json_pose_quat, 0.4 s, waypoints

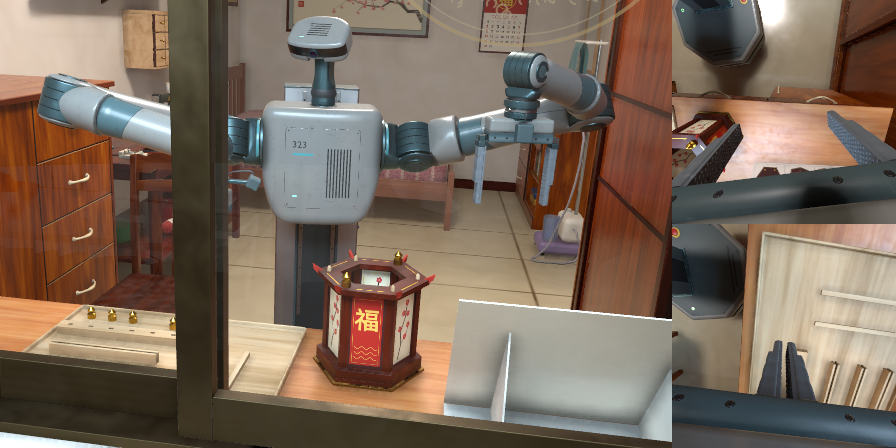R 477 -231 149, 0 0 -100, 98 -20 0, 7. L 463 378 322, 0 0 -100, 0 100 0, 128. Base. Camera 1818 -69 655, -96 6 -28, 5 100 4
{"right": {"position": [0.477, -0.231, 0.149], "rotation": [0.001, -0.775, -0.632, 0.000], "gripper": 0.007}, "left": {"position": [0.463, 0.378, 0.322], "rotation": [0.001, 0.000, -1.000, 0.000], "gripper": 0.128}, "base": [0.000, 0.000, 0.000]}

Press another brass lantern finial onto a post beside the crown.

{"right": {"position": [0.443, -0.318, 0.058], "gripper": 0.032}, "left": {"position": [0.463, 0.377, 0.322]}}
